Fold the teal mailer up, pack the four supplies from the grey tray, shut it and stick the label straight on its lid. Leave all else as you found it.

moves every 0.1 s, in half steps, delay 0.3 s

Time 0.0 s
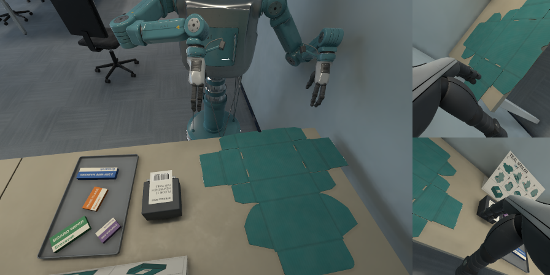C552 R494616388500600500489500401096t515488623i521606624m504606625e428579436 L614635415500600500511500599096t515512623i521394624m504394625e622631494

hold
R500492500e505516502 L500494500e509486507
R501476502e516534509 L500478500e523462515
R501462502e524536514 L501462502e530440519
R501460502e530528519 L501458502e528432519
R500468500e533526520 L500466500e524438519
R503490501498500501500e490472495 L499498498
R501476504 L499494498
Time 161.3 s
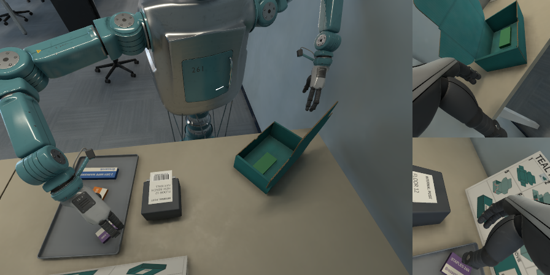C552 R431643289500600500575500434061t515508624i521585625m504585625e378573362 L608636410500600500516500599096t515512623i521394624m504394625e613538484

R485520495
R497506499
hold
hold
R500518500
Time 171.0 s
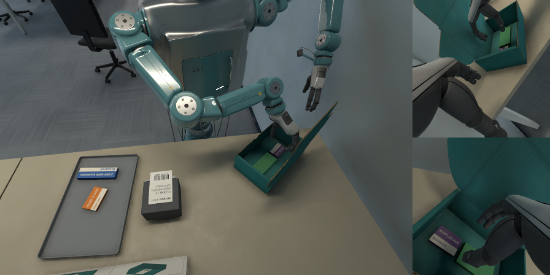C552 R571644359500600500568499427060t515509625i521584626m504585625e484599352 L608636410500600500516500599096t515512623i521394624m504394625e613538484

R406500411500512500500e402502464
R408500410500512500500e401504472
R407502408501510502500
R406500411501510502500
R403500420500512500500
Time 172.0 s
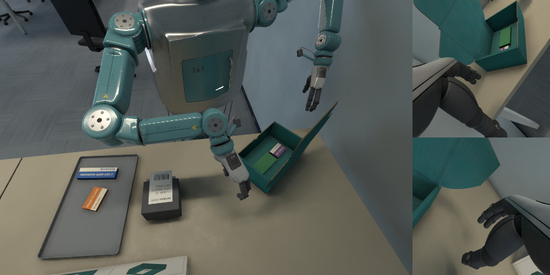C552 R520642314501600500551500414063t515508624i521586626m504586625e433595334 L608636410500600500516500599096t515512623i521394624m504394625e613538484

R371494509501518502500e390466542
R371494509500516500500
R370496507500516500500
R370496507501518502500
R370494507501518502500
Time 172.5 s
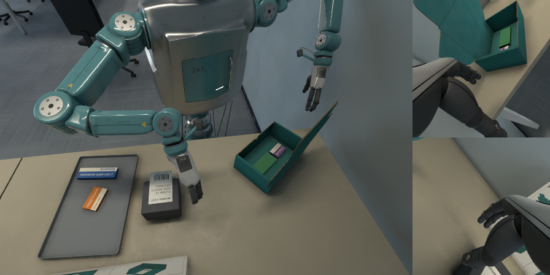C552 R486641313500600500537500407063t515508624i521586626m504586625e403590343 L608636410500600500516500599096t515512623i521394624m504394625e613538484

R371496509501516502500
R373500514500516500500
R376506522500516500500
R380520533501514502500
R386532544501512502500e471440585
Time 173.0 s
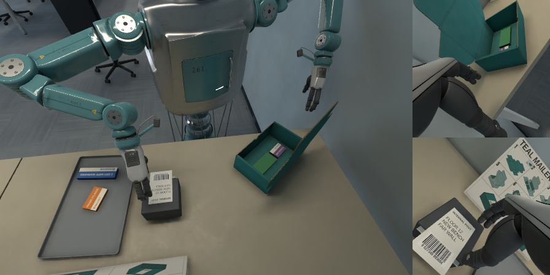C552 R451639316500600500523500403063t515508624i521586626m504586625e377575364 L608636410500600500516500599096t515512623i521394624m504394625e613538484

R390538553500512500500
R390540555500512500500
R393540556502512499500
R400538552502510499500
R425530538501508502500
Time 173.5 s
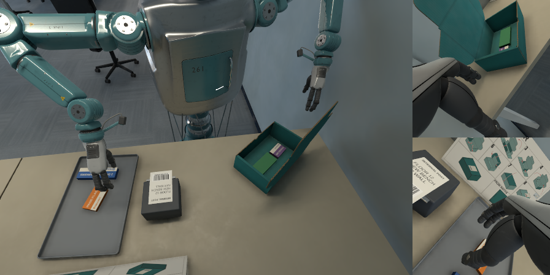C552 R419645326500600499510499401063t515508624i521586626m504586625e367557387 L608636410500600500516500599096t515512623i521394624m504394625e613538484

R452520526501506502500
R477510513
hold
hold
hold
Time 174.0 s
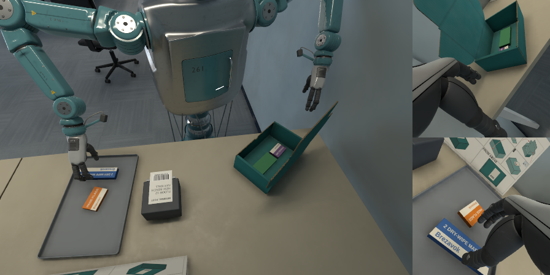C552 R396654338500600500502500400063t515508624i521586626m504586625e366552401 L608636410500600500516500599096t515512623i521394624m504394625e613538484

R500518500
R500538500
R500548500
R500548500
R500536500
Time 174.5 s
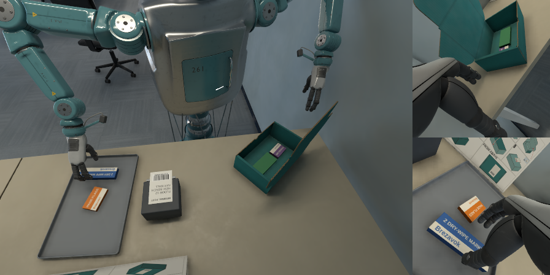C552 R395657338500600500501500400063t515508624i521586626m504586625e366553401 L608636410500600500516500599096t515512623i521394624m504394625e613538484

R500524500t500504500i500498500m500497501
Rt500509500i500493500m500492501
Rt500513500i500489500m500488500
R500500500t500512500i500488500m500488500
Rt500500499i500499500m500499500
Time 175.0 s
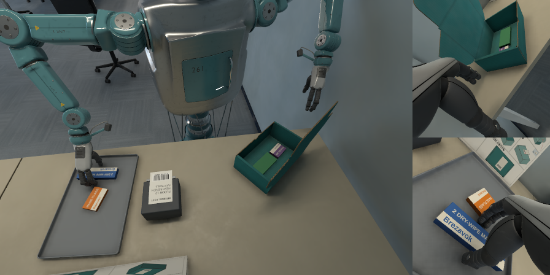C552 R395667338500600500501500400061t515509624i521585626m504585625e365562397 L608636410500600500516500599096t515512623i521394624m504394625e613538484

Rt500504499i500498499m500498499
Rt501508499i499496499m500498499
Rt501511499i499493499m500495499
hold
Ri500493499m500495499
Rt500509498i500493499m500495499
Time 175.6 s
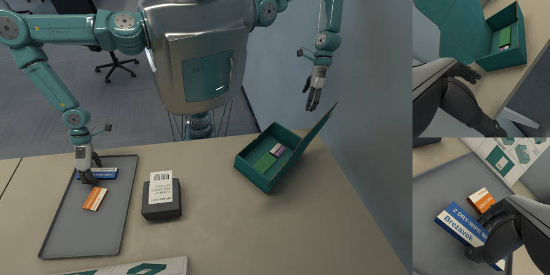C552 R395667338500600500501500400041t515519624i521575625m504575625e365562396 L608636410500600500516500599096t515512623i521394624m504394625e613538484

hold
Rt500510498
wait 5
R500498500
R500484500
R500466500
R501448502
R500436500
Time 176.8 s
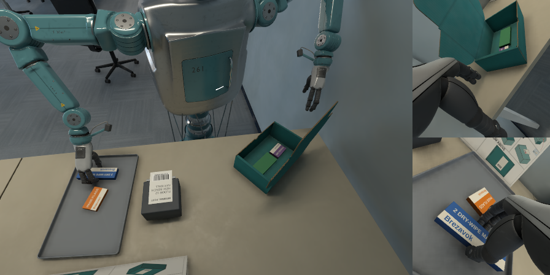C552 R395667338500600500501500400039t515520624i521574625m504574625e365562396 L608636410500600500516500599096t515512623i521394624m504394625e613538484

R500442500
R500458500
R500478500
R500492500
hold
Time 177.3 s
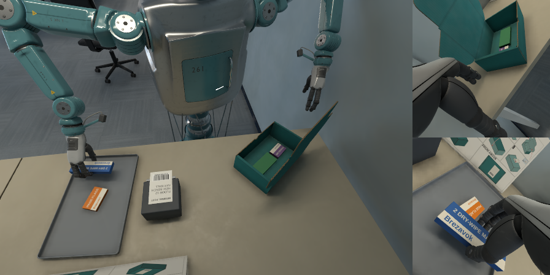C552 R395654338500600500501500400039t515520624i521574625m504574625e366551402 L608636410500600500516500599096t515512623i521394624m504394625e613538484

hold
R518496491500498500500
R539490479500494500500
R567480463500490500500
R591474452500486500500
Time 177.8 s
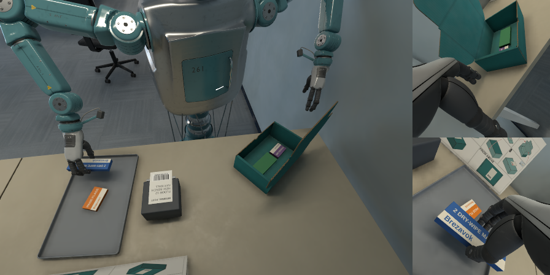C552 R395651338500600500501500400039t515520624i521574625m504574625e367549403 L608636410500600500516500599096t515512623i521394624m504394625e613538484

R606470446500484500500
R612468444500484500500
R612470444499484498500
R614472450499482498500
R618482461498480501500
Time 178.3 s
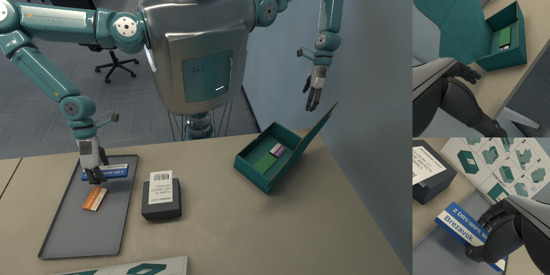C552 R418644326500600500513500401039t515520624i521574625m504574625e368552389 L608636410500600500516500599096t515512623i521394624m504394625e613538484

R625492474498478501500
R628498483499478498500
R630502489499476498500e570578417
R631504491497476499500e581568419
R631506491498476501500e592560424
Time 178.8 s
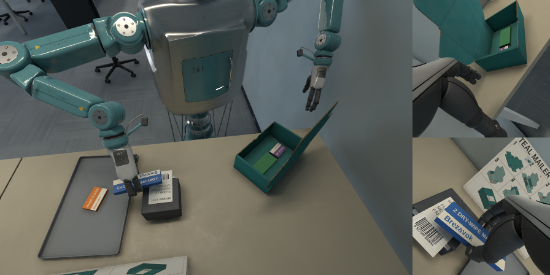C552 R450639316500600500531500405039t515520624i521574625m504574625e374572368 L608636410500600500516500599096t515512623i521394624m504394625e613538484

R631506493500476500500
R631504493499476498500
R631506493499476498500t499510498
R630506495500476500500
R628504502499478498500e609516467
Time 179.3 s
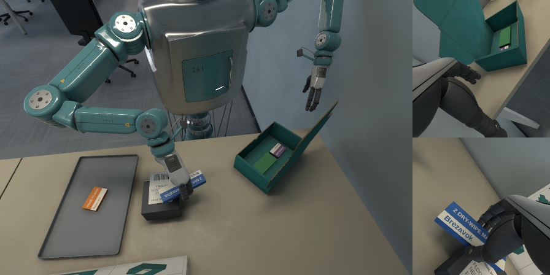C552 R486641313500600500551500414039t515520624i521574625m504574625e397590347 L608636410500600500516500599096t515512623i521394624m504394625e613538484

R622504513499480498500e606510476
R612502538499486498500e601514486
R604502562e599518498
R597500580499498498500e598518507
R595498587e601516514
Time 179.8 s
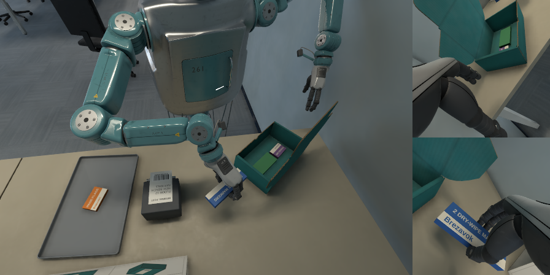C552 R520642314500600500567500426039t514520624i521574625m504574625e427597336 L608636410500600500516500599096t515512623i521394624m504394625e613538484

R595500591e604514522
R594500589e605510530
R592502588e603506537
R586506584t502510499
R567524567e574504539
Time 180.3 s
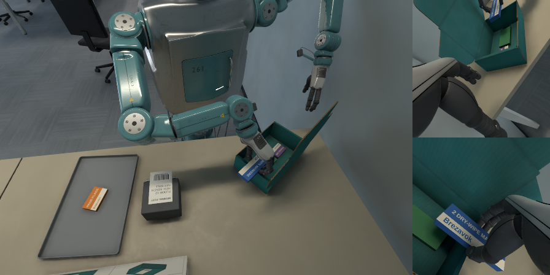C552 R546642337500600500569500427039t514520624i521574625m504574625e454601339 L608636410500600500516500599096t515512623i521394624m504394625e613538484

R546544545e548498527
R523564522e521508518
R506574506
R500568500
R497550499
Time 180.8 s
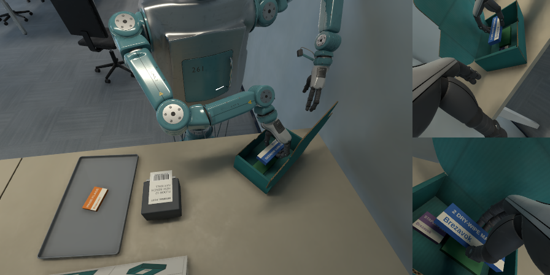C552 R565649354500600500569500427039t515520624i521574625m504574625e477602348 L608636410500600500516500599096t515512623i521394624m504394625e613538484

R498530501e496520512
R500516500t500508499i500496500m500497500e497514510
R500508500t500503500i500499500m500499500
R499508498501500502500t500499500i500501500m500501500
R499506498t500499500i500501500m500501500
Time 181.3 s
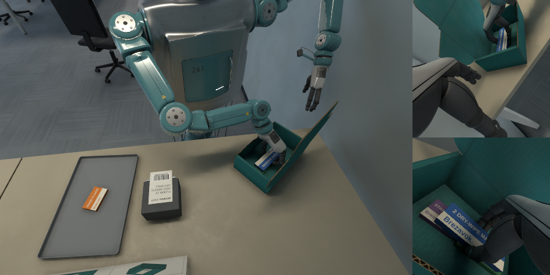C552 R565663354501600500569499427039t515520624i521574625m504574625e477608352 L608636410500600500516500599096t515512623i521394624m504394625e613538484

Rt500498500i500502500m500502500
Rt500498500i500503500m500503500
Rt500495500i500505500m500505500
Rt501496500
Ri500502500
hold
